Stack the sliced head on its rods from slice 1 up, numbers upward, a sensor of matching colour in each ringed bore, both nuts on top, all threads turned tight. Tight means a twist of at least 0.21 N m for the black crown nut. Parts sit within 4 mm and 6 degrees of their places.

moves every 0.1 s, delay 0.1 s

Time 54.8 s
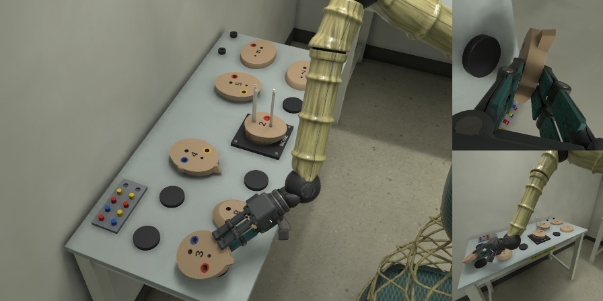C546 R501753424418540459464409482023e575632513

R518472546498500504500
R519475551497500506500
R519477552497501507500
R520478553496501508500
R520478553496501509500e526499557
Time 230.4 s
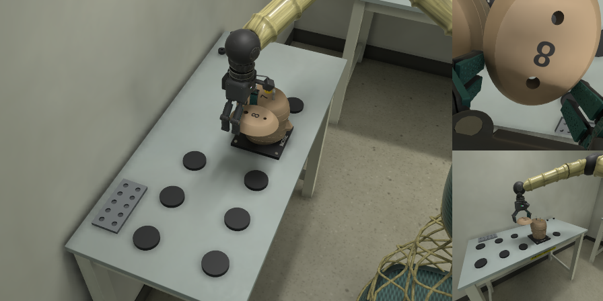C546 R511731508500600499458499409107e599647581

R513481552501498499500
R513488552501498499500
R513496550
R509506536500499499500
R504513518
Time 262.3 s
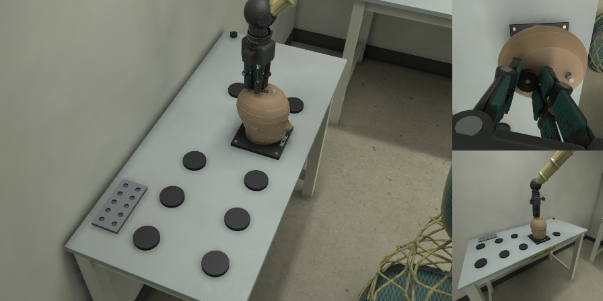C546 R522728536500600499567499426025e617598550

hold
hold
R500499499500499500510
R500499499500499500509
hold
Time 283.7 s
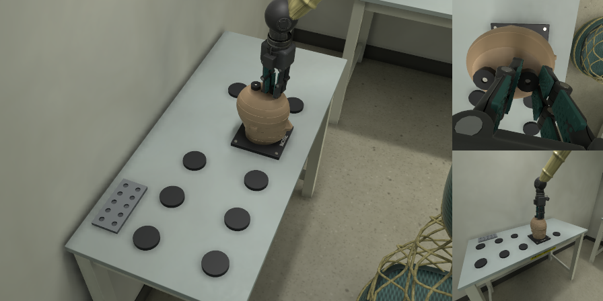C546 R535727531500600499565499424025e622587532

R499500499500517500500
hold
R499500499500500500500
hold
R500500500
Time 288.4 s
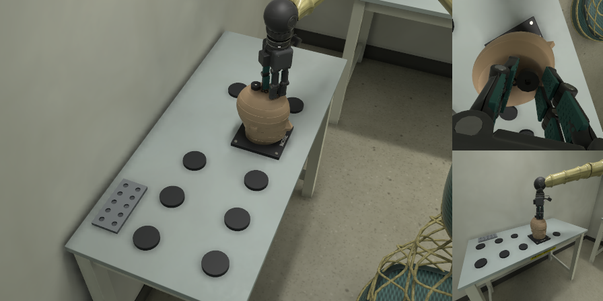C546 R535727531501600499543499410035e627650606

R500500499
hold
hold
R500499500500500500465
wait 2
R500500499
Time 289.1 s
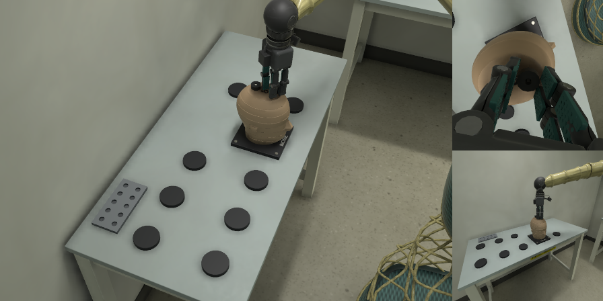C546 R535727531500600499544499410026e627651606

R500500499500502500500
R500500499500518500500
R500500500500538500500
R500500500500548500500
R500500500500551500500
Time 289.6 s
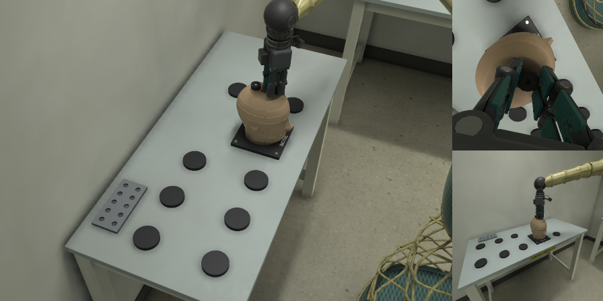C546 R535727531500600499507499400025e627647605

R500500499500551500500
R500500499500551499500
R500500499500551500500
R500500499500551500500
R500500499500550500500
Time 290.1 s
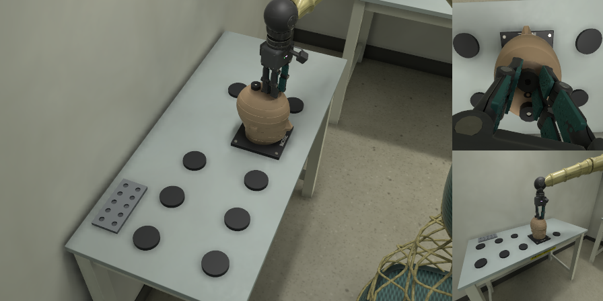C546 R535727531500600499420500439025e628640601

R500500499500550500500
R500500499500551500500
R500500499500551500500
R500500499500551500500
R500500499500551500500
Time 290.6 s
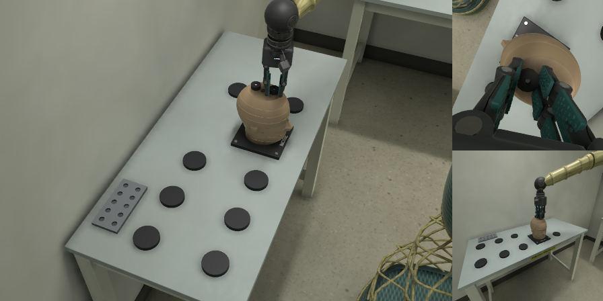C546 R535727531500600499405500532025e628631596

R500500499500550500500
R500500499500550500500
R499500499500551500500
R499500499500551499500
R499500499500551499500
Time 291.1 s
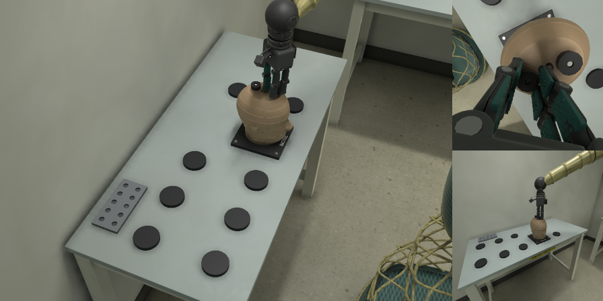C546 R535727531500600499465501594025e629623590

R499500499500551500500e499475477
R500500499500551501500
R499500499501550500500
R499500499501550500500
R499500499500551500500
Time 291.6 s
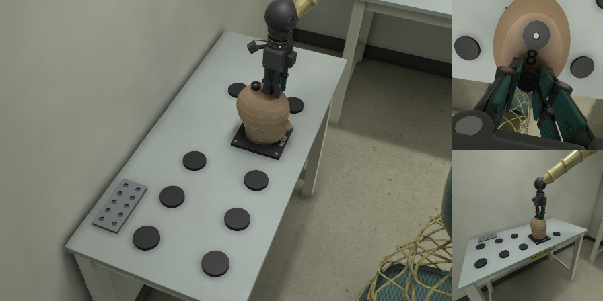C546 R535727531501600499566500575025e628607575

R499500499500551500500e496475465
R499500499501551500500
R499500499501551500500
R499500499501550500500
R499500499501550500500
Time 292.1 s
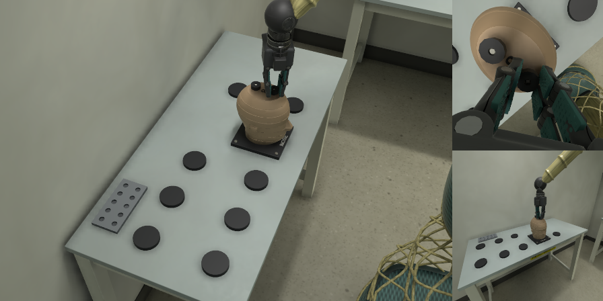C546 R535727531500600499599500487025e626595556

R499500499501551500500
R499500499501551500500
R499500499500549500500
R499500499500533500500e494492467
hold
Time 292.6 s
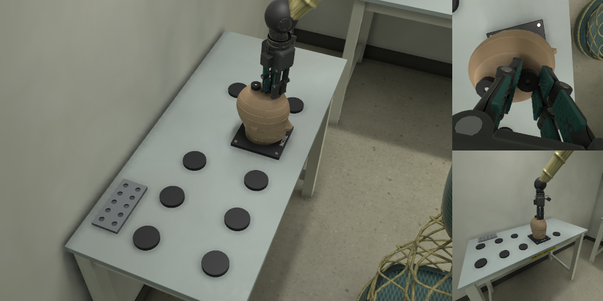C546 R535728531500600499553499415025e623589538

hold
R500500500500500500500
hold
hold
hold
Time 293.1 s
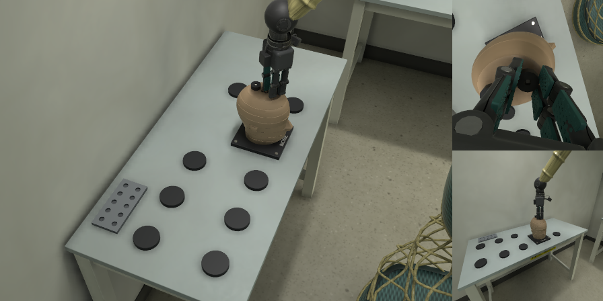C546 R535728531500600499543499410025e622588534

R500500500500500500500
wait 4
R500500500500500500510
R500500500500500500509
hold
hold
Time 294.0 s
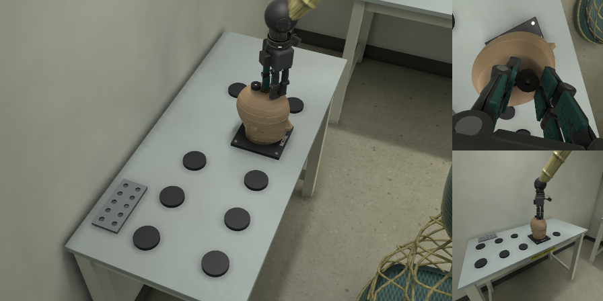C546 R535728531500600499543499410034e622588534

R500500499501489500500
R500500499501469500500
R500500500500454499500
R500500501500450499500
R500499500500450500500
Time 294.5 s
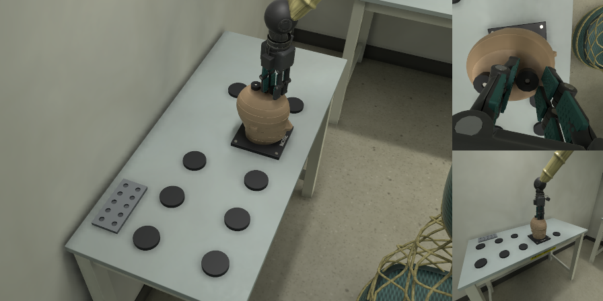C546 R535728531501600500582499443034e624592549

R500499498500449500500
R500499499500449500500e505519538
R501501500499450500500
R501501500499450500500
R500500500500449500500
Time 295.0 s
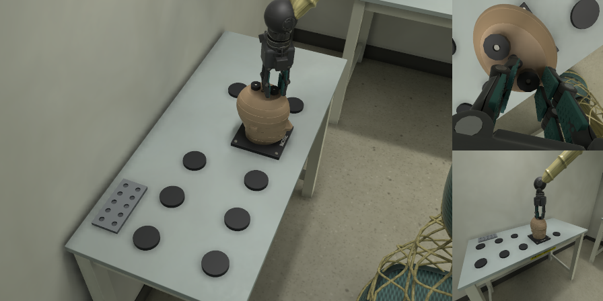C546 R535727531500600500596500527034e627601566

R500500500500449500500
R500500499500450500500e502522525
R500500500500450500500
R500500500500450500500
R500501500500450500500
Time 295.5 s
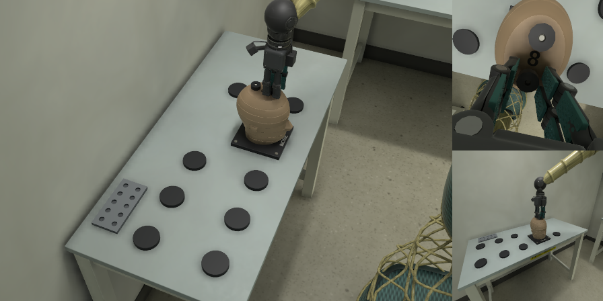C546 R535727531500600500522500598034e628617585

R500501500500449500500
R500500500500449500500
R500500500500449500500
R500500499500449500500
R500500499500450500500
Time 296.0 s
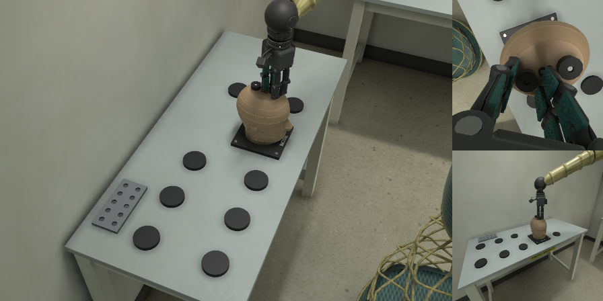C546 R535727531500600500431500572034e628629595

R500500500500450499500
R500500500500449500500
R500500499500449500500
R500500499500450500500
R499500499500449500500
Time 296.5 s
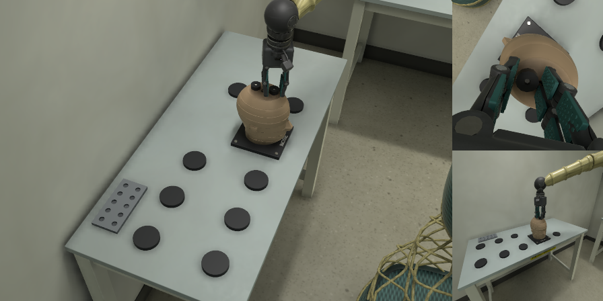C546 R535727531500600500402500483034e628639601

R499500500500449500500
R500500500500450500500
R500500499500450500500
R500500499500449500500
R500500499500449500500
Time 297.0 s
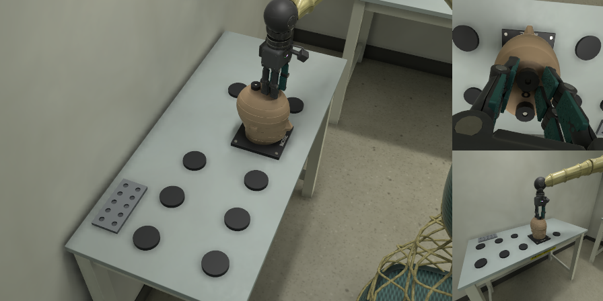C546 R535727531501600499451500413034e627645603

R501500499500449500500
R500500499500449500500
R500500499500459500500
R500500500500480500500
hold
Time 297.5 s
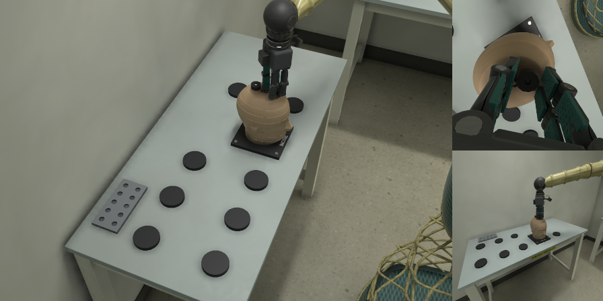C546 R535727531501600499543499410034e627651606

R500500499
hold
hold
R500500500500500501466
hold
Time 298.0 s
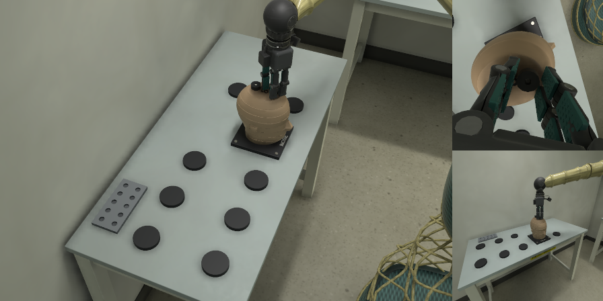C546 R535727531501600499544499410034e627651606

hold
hold
R500499500501502500500
R500499500500519500500
R500499500500540500500
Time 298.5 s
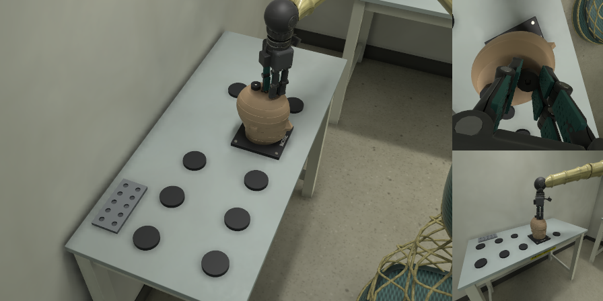C546 R535727531500600500543500410025e627651606

R500499500500549499500
R500499500500550499500
R500499500500550500500
R500499500500551500500
R500499500500551500500
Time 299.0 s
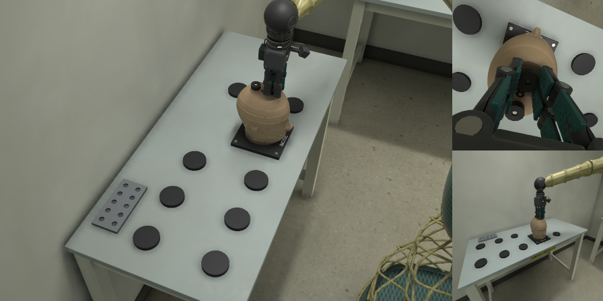C546 R535727531500600499449500414025e628643603

R500499500500550500500
R500499499500550500500
R500499499500551500500
R500499499500551500500
R500499499500551500500
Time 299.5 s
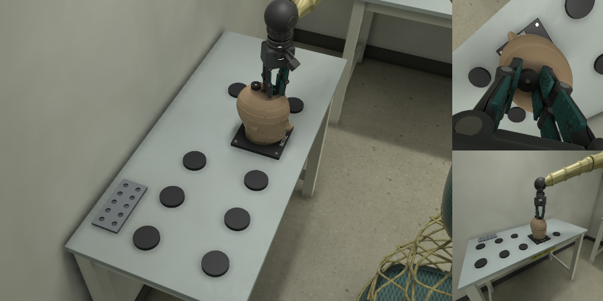C546 R535727531500600499400500494025e628635599

R500499499500551500500
R500499499500551500500
R500499499500552500500
R500499499500553500500
R500499499500553500500
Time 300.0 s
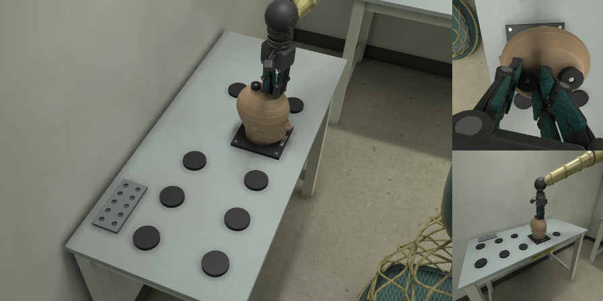C546 R535727531500600499433501574025e628627594

R500499499500553500500
R499499499500553500500
R499499499500553500500
R499499499500553500500e498475475
R499499499500553500500
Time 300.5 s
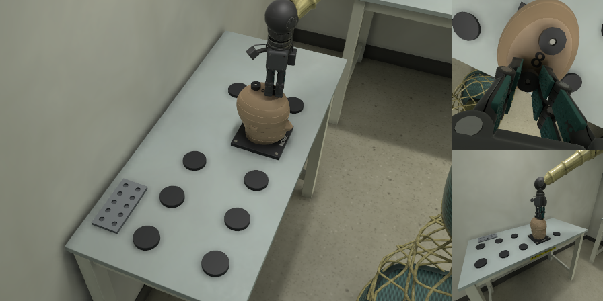C546 R535728531500600499538500592025e628613581

R499499499500553500500
R499499499500553500500
R499499499500553500500e496474463
R499499499501553500500
R499499499501553500500
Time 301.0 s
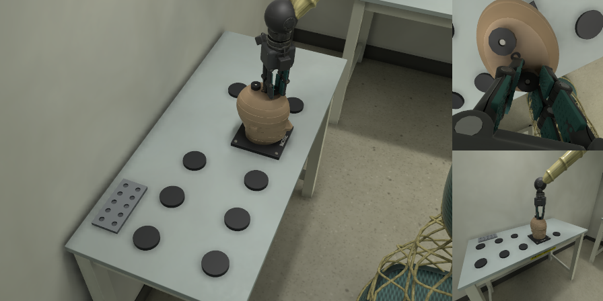C546 R535728531500600499597500525025e627602568

R499499500501553500500
R500499500501553500500
R500499500501553500500
R499499500501544500500
R499499500501523499500
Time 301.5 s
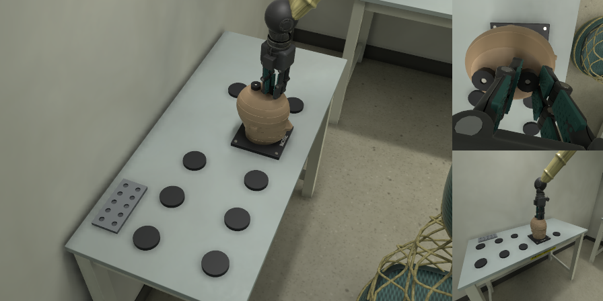C546 R535728531500600499566499425025e623590542

hold
R500499500
hold
R500499500500500500510
R500499500500500500509
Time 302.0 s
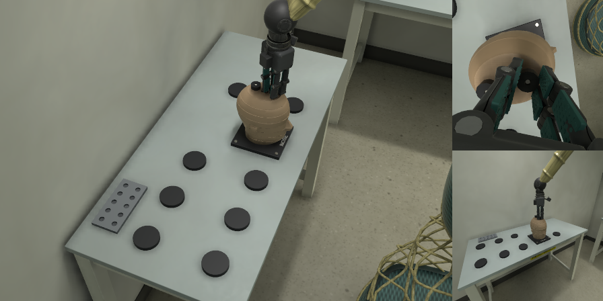C546 R535728531501600499556499417025e623589540

hold
R500500499
R500500499500491500500
R500500499500471500500e503507521
R500500500500454500500
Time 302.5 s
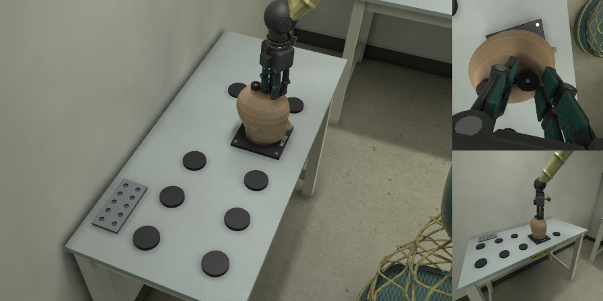C546 R535728531501600499560499420034e623590542

R501500500500448500500
R501500500500448500500
R500500500500448500500
R500501500500448500500
R500500500500448500500e503523534
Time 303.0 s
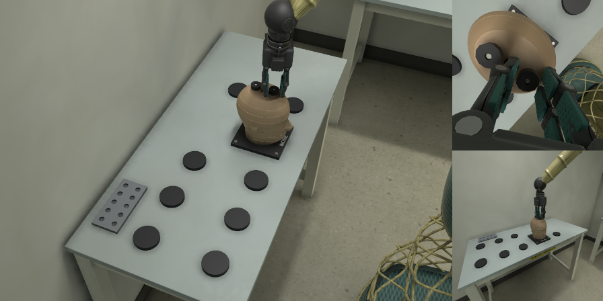C546 R535727531500600500599500514034e627602568

R501500500500448500500
R501500499500448500500
R500500499500448500500
R500501500500448499500
R500500500500448499500
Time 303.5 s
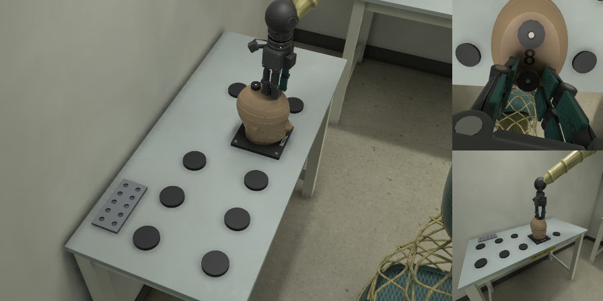C546 R535727531500600500550500586034e628613581

R500500499500448500500
R500500500499448500500
R500500500499448500500
R500500500500448500500
R500500499500448500500
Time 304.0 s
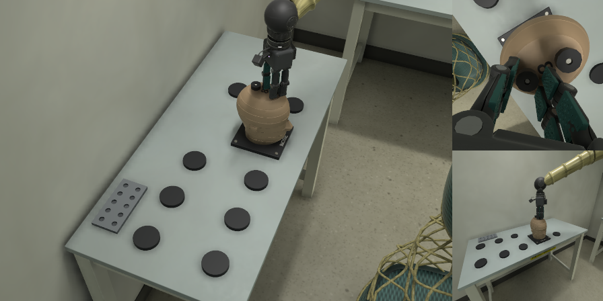C546 R535727531500600499454501589034e628626593

R499500499500448500500
R499500500500448500500
R500500500500456500500
R500500500500476500500
R500500499
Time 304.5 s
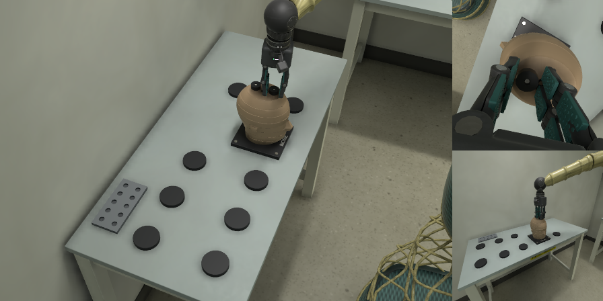C546 R535727532500600500400500509034e628637600

hold
hold
R500500500500500500466
hold
hold
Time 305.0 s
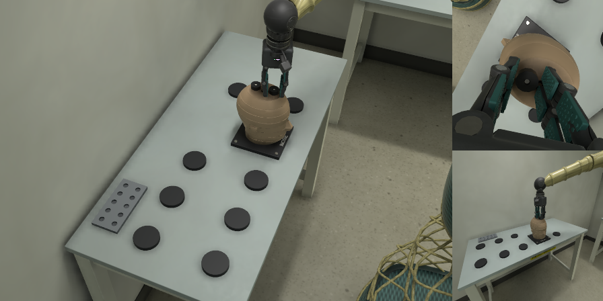C546 R535727532501600500400501507031e628637599

hold
R500499500500509500500
R500499499500530500500
R500499499500546500500
R500500499500551500500
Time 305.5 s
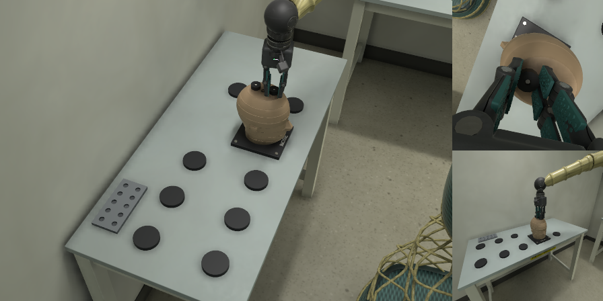C546 R535728531501600499407501536025e628633597

R500500499500552500500e501478485
R500500499500553500500
R500500499500553500500
R500500499500552500500
R500500499500552499500
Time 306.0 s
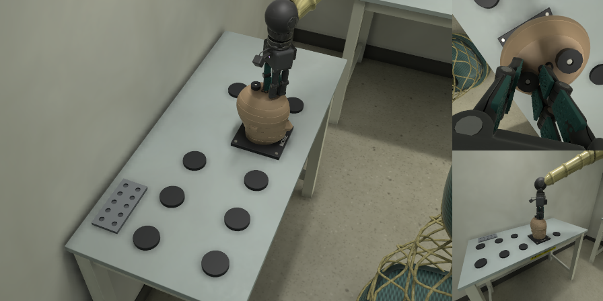C546 R535728531500600499481501598025e628621589

R500500499500552499500
R500500499500552500500
R500500499501553500500
R500500500500484500500
hold
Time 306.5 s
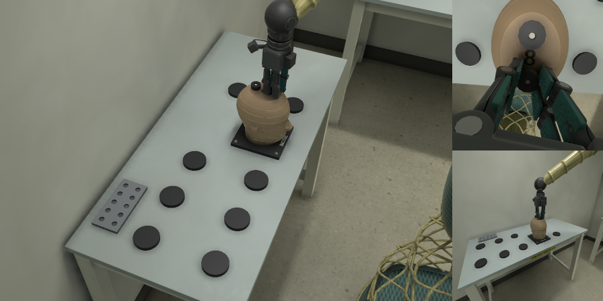C546 R535728531500600499565500576025e628611579

hold
hold
R500500499
R500500499500504500500
R500500499500515500500
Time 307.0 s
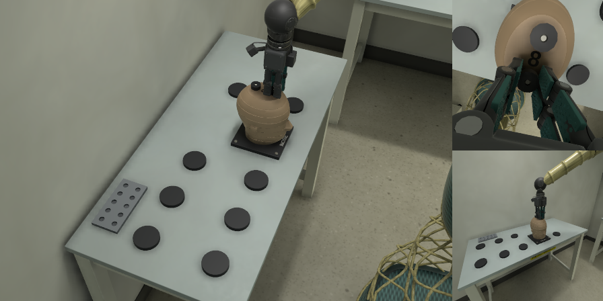C546 R535728531500600499537500593025e628616584

R500500499500524500500e500487487
R500500499500528500500
R500500499500524500500
R500499499500513500500
hold
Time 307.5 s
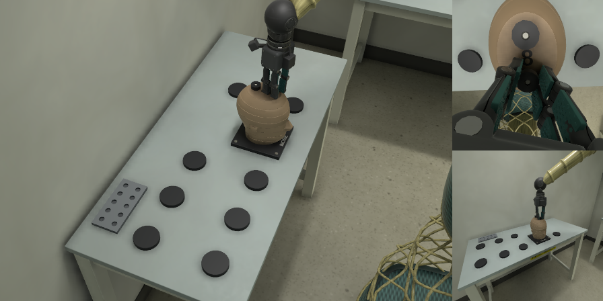C546 R535728531500600499569500572025e628611578

hold
R500499499500501500510
hold
hold
R500500500
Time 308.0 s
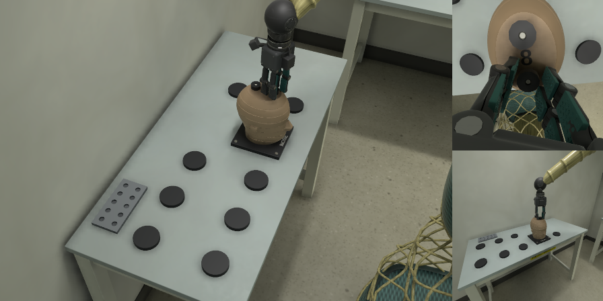C546 R535728531500600500572500570035e628610578

R500497500
R500490500
R500481500
R501473500
R500468500
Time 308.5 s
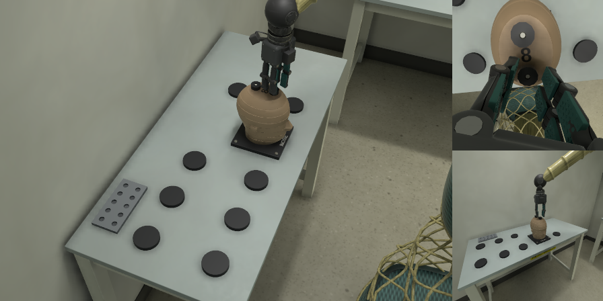C546 R535720531500600499572500570035e631608578

R500466500
R500470499
R500477499
R499485500
R499493500
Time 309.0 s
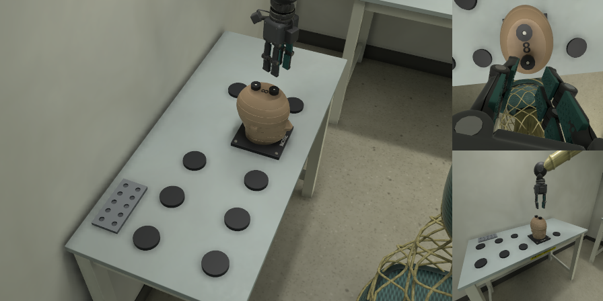C546 R535706531500600499572500570035e636604577

hold
hold
hold
hold
hold
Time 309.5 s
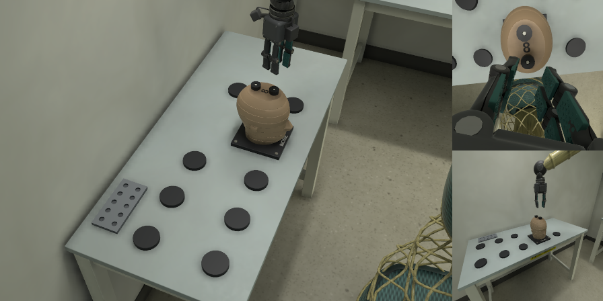C546 R535705531500600499572500570035e637604577

hold
hold
hold
hold
hold
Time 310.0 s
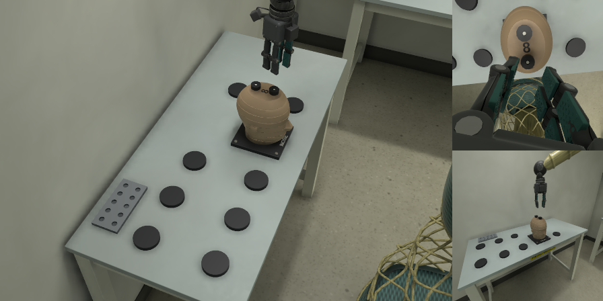C546 R535705531500600499572500570035e637604577

done
